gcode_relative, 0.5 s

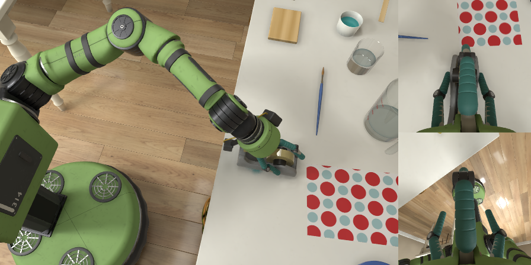R 525 -236 999, 0 0 -100, 0 -100 0, 102. L 718 204 847, 67 1 -74, 39 -86 34, 68. Camera 587 -122 1604, -11 41 -90, 97 23 -1

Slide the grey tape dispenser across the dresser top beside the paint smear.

T2 G91 G1 X0.1 Y-1.3 Z1.0 A0.0 B-0.2 C0.0 S96.2
